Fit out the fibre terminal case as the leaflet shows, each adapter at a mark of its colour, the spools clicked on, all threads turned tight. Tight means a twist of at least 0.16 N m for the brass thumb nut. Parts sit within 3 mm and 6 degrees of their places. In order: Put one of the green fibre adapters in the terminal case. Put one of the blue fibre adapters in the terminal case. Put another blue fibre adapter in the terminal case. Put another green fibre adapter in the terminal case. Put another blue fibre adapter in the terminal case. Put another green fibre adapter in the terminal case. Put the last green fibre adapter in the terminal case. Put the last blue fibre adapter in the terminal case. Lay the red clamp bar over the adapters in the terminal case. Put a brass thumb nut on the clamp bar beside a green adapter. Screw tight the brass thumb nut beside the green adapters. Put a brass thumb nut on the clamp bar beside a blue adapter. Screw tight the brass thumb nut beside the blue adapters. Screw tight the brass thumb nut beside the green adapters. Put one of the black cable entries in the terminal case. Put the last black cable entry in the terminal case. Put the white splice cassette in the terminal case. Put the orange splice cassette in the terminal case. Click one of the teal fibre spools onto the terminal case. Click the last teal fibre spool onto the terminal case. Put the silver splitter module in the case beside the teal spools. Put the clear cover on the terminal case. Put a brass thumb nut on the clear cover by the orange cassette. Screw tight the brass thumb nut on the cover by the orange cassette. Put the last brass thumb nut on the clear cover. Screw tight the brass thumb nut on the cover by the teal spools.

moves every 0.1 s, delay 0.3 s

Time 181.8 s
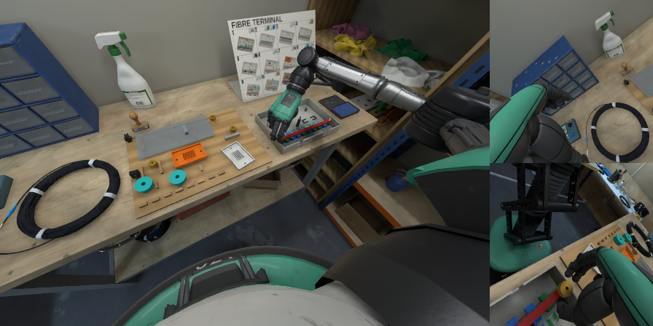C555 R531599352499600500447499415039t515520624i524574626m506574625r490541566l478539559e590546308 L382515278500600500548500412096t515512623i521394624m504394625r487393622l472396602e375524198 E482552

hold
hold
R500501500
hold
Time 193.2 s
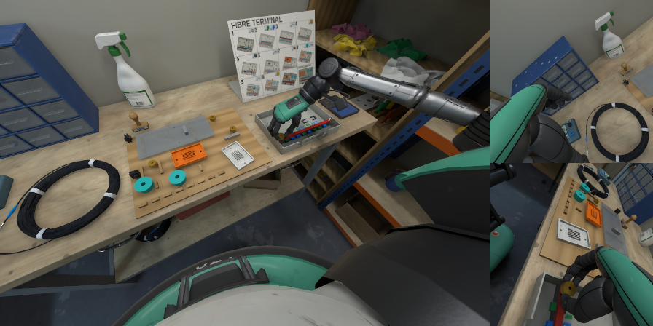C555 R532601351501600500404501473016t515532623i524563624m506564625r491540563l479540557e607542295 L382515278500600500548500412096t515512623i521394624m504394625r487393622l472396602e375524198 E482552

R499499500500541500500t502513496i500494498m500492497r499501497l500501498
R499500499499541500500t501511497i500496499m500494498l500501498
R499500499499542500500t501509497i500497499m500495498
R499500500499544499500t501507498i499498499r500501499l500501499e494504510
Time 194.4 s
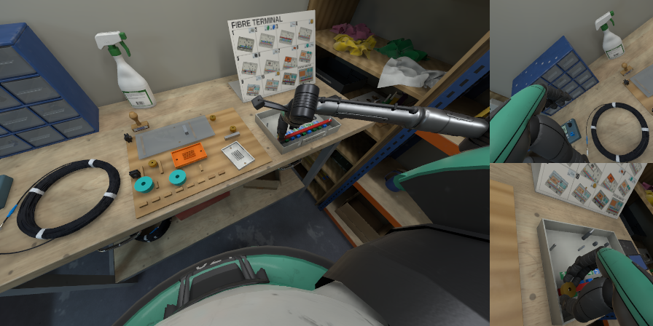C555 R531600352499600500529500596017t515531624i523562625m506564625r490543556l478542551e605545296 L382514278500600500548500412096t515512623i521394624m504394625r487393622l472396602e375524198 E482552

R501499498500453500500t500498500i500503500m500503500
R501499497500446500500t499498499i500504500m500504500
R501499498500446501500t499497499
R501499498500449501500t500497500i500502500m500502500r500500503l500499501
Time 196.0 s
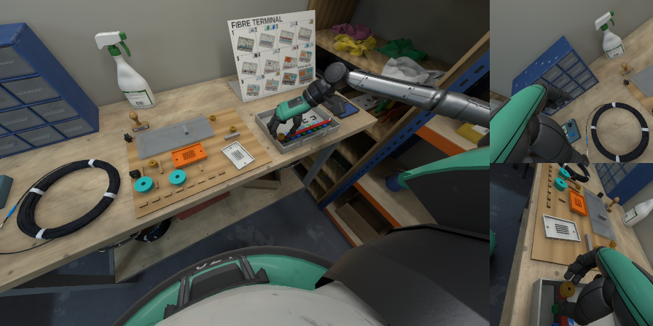C555 R532600351500600501400500496031t515524624i523570626m506570625r490540565l478540557e608541294 L382515278500600500548500412096t515512623i521394624m504394625r487393622l472396602e375524198 E482552

R500499500500462499500t500505500i500493500m500495500
hold
R501500500t500505500m500495500
R501501500499502499500t501505499i500496499m500498499r500500499
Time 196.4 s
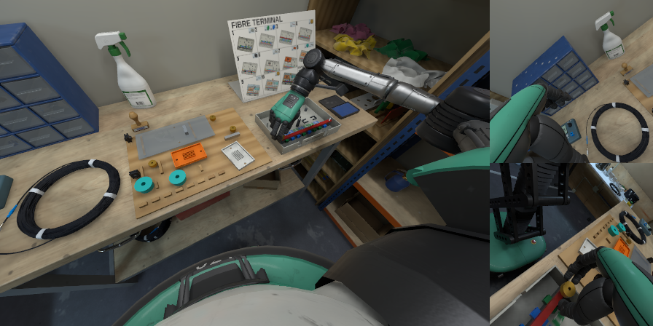C555 R532600351499600501439500421030t515524624i523569626m506569625r490540566l479539559e593545306 L382515278500600500548500412096t515512623i521394624m504394625r487393622l472396602e375524198 E482552

R501501500499518499500t501511497i500494498m500495498r500500497l500500498
R500500500500539500500t500501500i500500499m500498500r499500500l500501500
R500500499500552500500t500498500i500499499m500500501r500500501l500500501e539490471
R500499499500555500500t501502499i499497499m500498499r500500501l500500501
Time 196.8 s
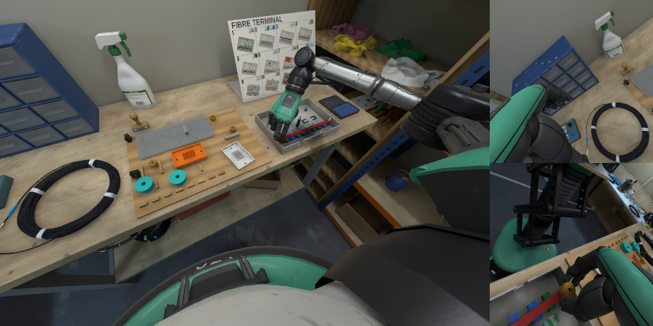C555 R532600351500600500450500413019t515530624i523563626m506565626r490540566l479539559e589546309 L382515278500600500548500412096t515512623i521394624m504394625r487393622l472396602e375524198 E482552

R500499499500556500500t501508498i499494499m500495498r500500497l500500498
R500499500500555501500t501510498i499494499l501500497
R499499500500552501500t501511497i499493498m499493497
R499499500500548501500t501509497i499494498r500500497l501501497
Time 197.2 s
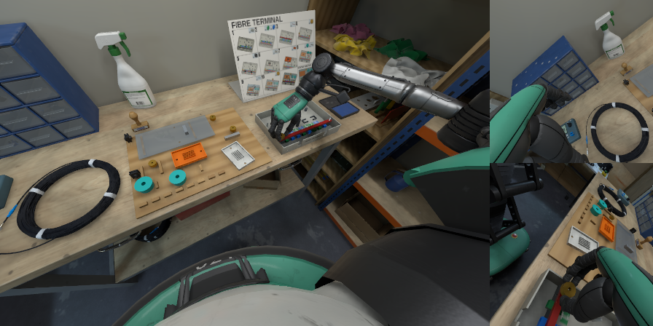C555 R532600351501600500408501460019t515530624i524563625m506566626r490540566l479539560e603543299 L382515278500600500548500412096t515512623i521394624m504394625r487393622l472396602e375524198 E482552

R499499500500544501500t501507498i499495499m500495498
R499499500500541501500m500496499r500500497l500500498
R499500499500541500500t501507499m500497499r500501497l500500498
R499500499500542500500t501506499l500500498
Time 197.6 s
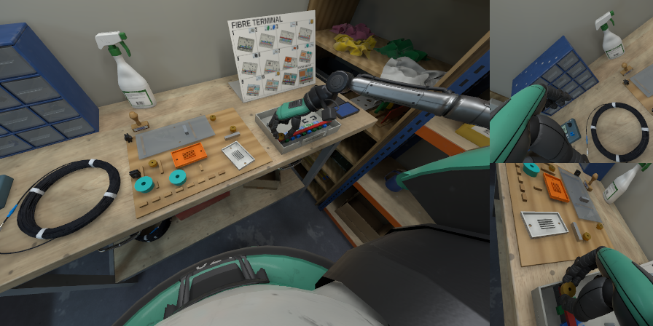C555 R532600351501600500405501533016t515532624i524561625m506565625r490540562l479539556e613537287 L382515278500600500548500412096t515512623i521394624m504394625r487393622l472396602e375524198 E482552

R500500500499544500500t501505499i499497499m500497499r500501498l500501498
R500501500499546499500t501503499m500498499r500501499
R500501501499550499500t501501499i499498499l500501500e483513524
R500501501500554499500t501501500m501499500r500501501l500500501
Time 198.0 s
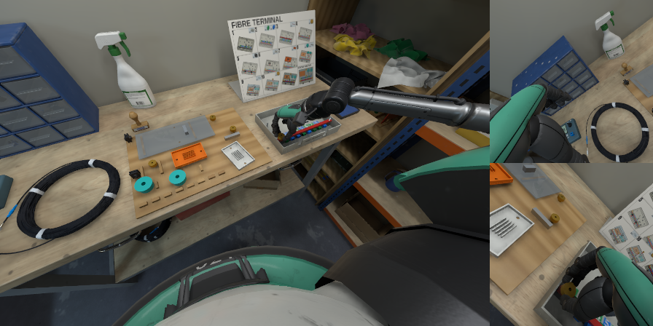C555 R531600351500600500440500580017t514531624i524561626m506565625r490541559l479540553e615536284 L382515278500600500548500412096t515512623i521394624m504394625r487393622l472396602e375524198 E482552

R501501501500555498500t501502500r500500502l501500502
R501501501499549498500m500499500r500500501l500500501
R501500500499530498500t500501500i500499500m499500500r500500499l500500499
R501500499499505498500t500500499i500501500
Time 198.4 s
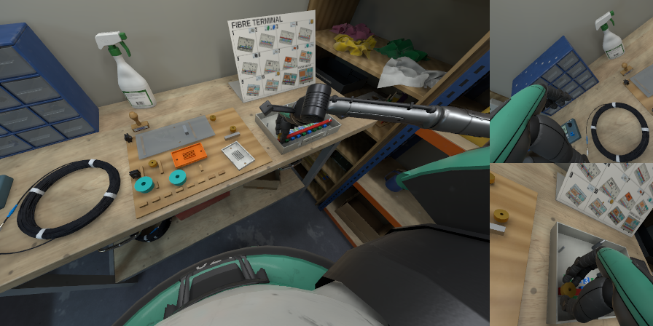C555 R531600352498600500506500600018t514530624i524562625m506565625r490541558l478541553e609541292 L382515278500600500548500412096t515512623i521394624m504394625r487393622l472396602e375524198 E482552

R501500499499476499500t500499499i500502500m500502499
R502500498500455500500t500498500i500503500m500503500
R501499497500446501500t500497500i500503500m500504500
R500498497500445501500t500496500i500504500
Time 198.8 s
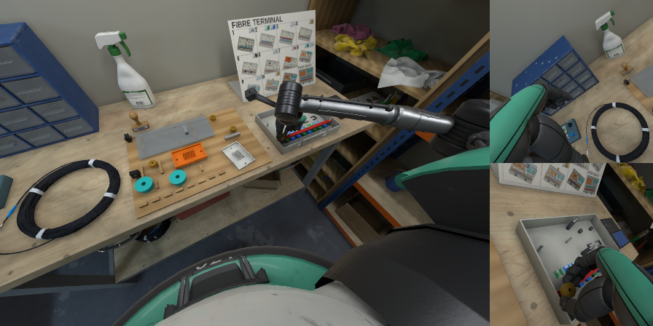C555 R531600352500600501547500588019t514529624i524562625m506566626r490542558l478541553e601547300 L382515278500600500548500412096t515512623i521394624m504394625r487393622l472396602e376524198 E482552

R500498499501449502500t500497500i500503500
R500498500501452502500
R501498500501455501500i500503500r500500502l500500502
R501498501501458501500r500499504
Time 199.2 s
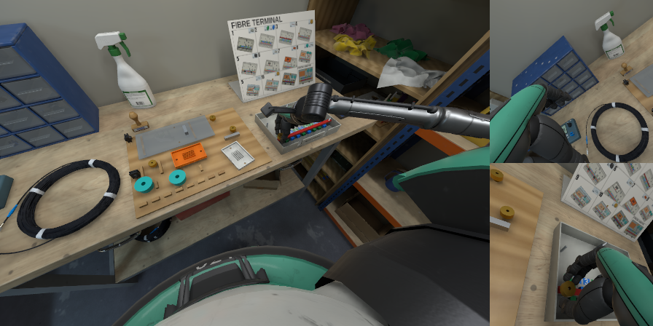C555 R531600351501600499490501600025t514527624i524566625m506569625r490542558l478541553e612539289 L382514278500600500548500412096t515512623i521394624m504394625r487393622l472396602e375524198 E482552

R502499502501459502500t501499500l501498503
R501499502501458502500m501500500r500500504l501498503
R500499501500456501500r500501503l501499503e490506516
R500499501500453501500r500500502
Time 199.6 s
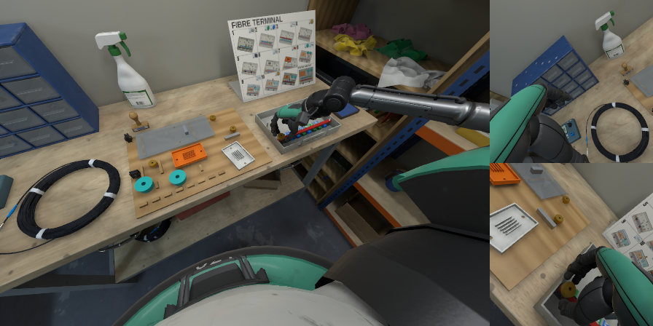C555 R532600351502600500425501566030t514525624i524569625m506570625r490541560l478541554e615536284 L382515278500600500548500412096t515512623i521394624m504394625r487393622l472396602e375524198 E482552

R500499502500449501500r500500502l500500502
R500500501500446501500l500500502
R500499501500445500500
R500500500500444500500r500499501e461509535
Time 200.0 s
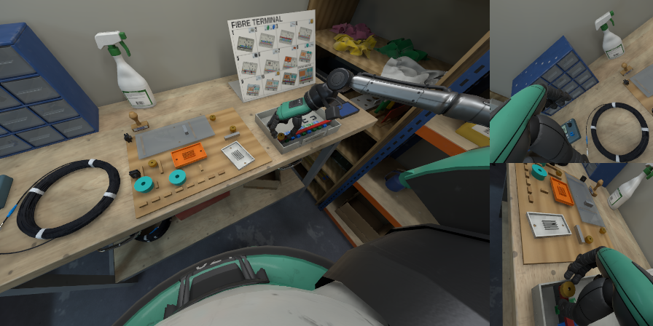C555 R532600351501600501400501509031t515524624i524570625m507570625r490541564l479539557e611538290 L382514278500600500548500412096t515512623i521394624m504394625r487393622l472396602e375524198 E482552

R500500501500444499500
R500499501500458499500
R500500500500480499500
hold
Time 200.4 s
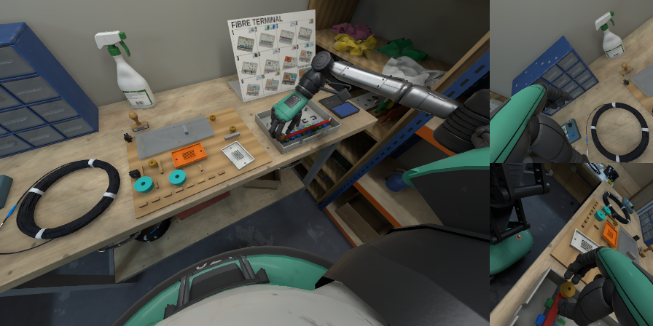C555 R532600351499600501417500445031t515524624i524570625m507570625r490541565l479539559e598544303 L382514278500600500548500412096t515512623i521394624m504394625r487393622l472396602e375524198 E482552

R501500499
hold
hold
Rt500502500i500497500m500496500
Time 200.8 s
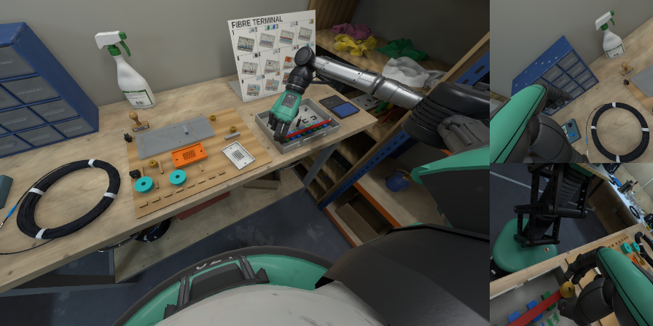C555 R532600351499600501452500412031t515524624i524570625m507570625r490540566l479539559e590545309 L382515278500600500548500412096t515512623i521394624m504394625r487393622l472396602e375524198 E482552

R499501500t500504500i500495500m500495500
R499501500500501500500m500495500
R500501500500505500500i500496500m500496500
R500500500500523500500t500503501i500497500m500499500
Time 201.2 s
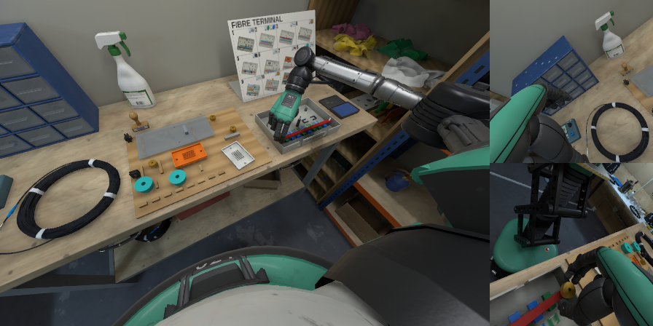C555 R532600351500600500452500413030t515524624i524570625m507569625r490540566l479539559e590545309 L382515278500600500548500412096t515512623i521394624m504394625r487393622l472396602e375524198 E482552

R500500500500542500500t500499500i500499500m500499499
R501499499499552500500t500505499i499497499m500496498r500500499l500500499
R501499499499555501500t501511496i499494498m499493497r500500497l500500497e538487467
R500499499500556501500t501515496i499493498m499491497l501500497
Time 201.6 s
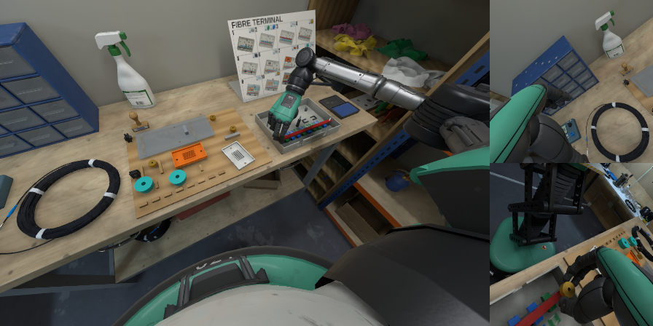C555 R532600351500600501440501420021t515528624i524564625m507565626r490540566l479539559e592545307 L382515278500600500548500412096t515512623i521394624m504394625r487393622l472396602e375524198 E482552

R499498500500555501500t501514496i499493498r500500497
R499498500500551501500t501515495i499492497m500489496r500500497l501501498
R499498500500546501500i499492498l501500498
R499499499500543500500t501514496i499493498m500490497r500500497l500500498
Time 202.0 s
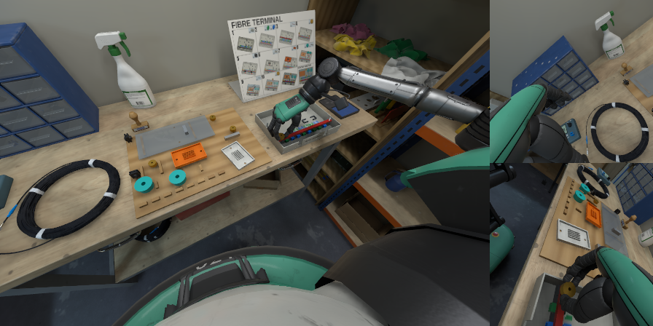C555 R532601351501600500401501483017t515531623i524562625m506564625r491540564l479539557e607541295 L382514278500600500548500412096t515512623i521394624m504394625r487393622l472396602e375524198 E482552

R499499499500542500500t501512497i499494499m499491497r500500497l500500498
R499499499500541500500t501510498i499496499m499492498l500500498
R499500499499542500500t501508498i499497499m499493498r499501498l500501498
R499500499499544500500t501506498i499498499m500494498r499501498
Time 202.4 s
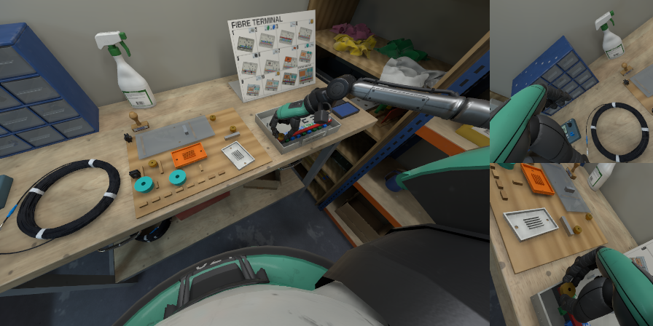C555 R532601351501600500413501549016t515531623i524561625m507564625r491540561l479539555e614536285 L382515278500600500548500412096t515512623i521394624m504394625r487393622l472396602e375524198 E482552

R499500499500547499500t501503499i500499500m500495498
R500501500500551499500t501502499m500496498r500502500l500501500e480514526
R500501500499554499500i500499500
R500500501499555498500r500501501l500500501
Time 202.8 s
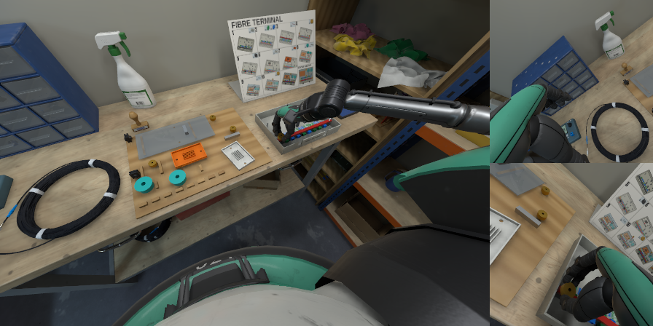C555 R531600351500600500457500590017t515531624i523562625m506564626r490540558l479540552e614537285 L382515278500600500548500412096t515512623i521394624m504394625r487393622l472396602e375524198 E482552

R500500500499546498500t500502500m500498500
R500500499499526498500t500501500i500501500m500500501r500499500l500499500
R500500499499499499500t500499500m500501500r500499499l500500499
R501500498499471499500i500502500m500501500
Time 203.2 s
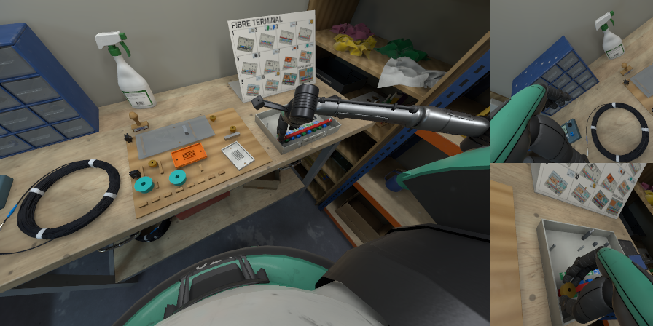C555 R531600352499600501529500596018t515529624i524562625m506564625r490542558l478541552e605544297 L382515278500600500548500412096t515512623i521394624m504394625r487393622l472396602e375524198 E482552

R501499498500452500500t500498500i500503500m500502499
R501498497500445501500t500497500i500503500m500503500
R500498498500446501500t500496500i500506500m500505499r500500502l501499502
R500499499501450501500r500499504l501499504
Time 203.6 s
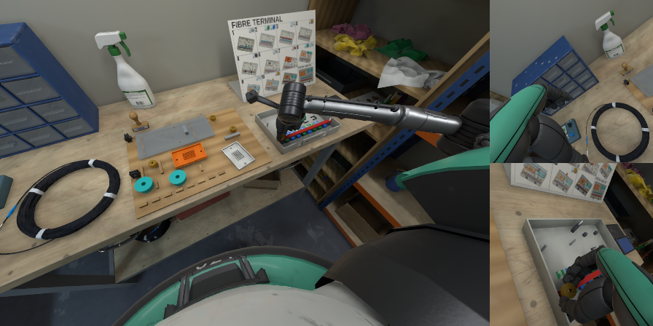C555 R531600352499600500541500591020t515529624i524562625m506565626r490541558l478540552e603545297 L382515278500600500548500412096t515512623i521394624m504394625r487393622l472396602e376524198 E482552

R501499500501453501500l500499503
R502499500501456501500r500500506
R502498501501458502500r500500504l500500503
R501499502500459501500m500499500r500501503
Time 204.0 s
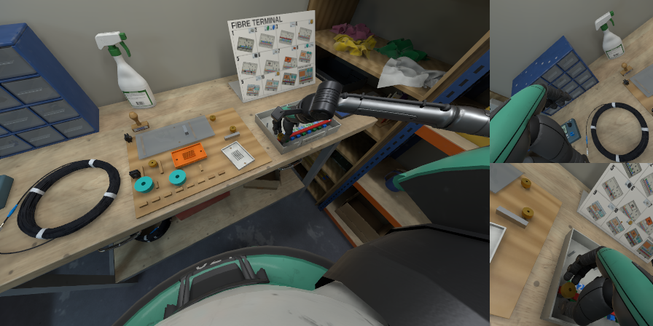C555 R531600351501600500460501592029t515525624i524568625m506570625r490541559l479540554e614538286 L382515278500600500548500412096t515512623i521394624m504394625r487393622l472396602e375524198 E482552

R501499502500458501500r500500502
R500499501500456501500l500500502e489506517
R501499501500453501500
R500499501500448501500
